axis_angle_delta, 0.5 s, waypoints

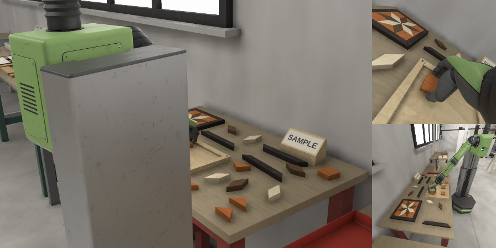R 449 -677 31, 6 0 -100, -18 -98 -1, 47, tips 16 16 125, 24 78 125, 6 78 126, -10 43 56. Base. Camera -685 408 683, 67 -65 -34, -70 -71 -4

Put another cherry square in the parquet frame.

position: 0.0 0.0 0.0; gripper: 5.7; thumb: -0.1 -0.6 0.0; index: 0.0 0.5 0.0; middle: 0.0 0.5 0.0; ring: 0.0 0.0 0.0
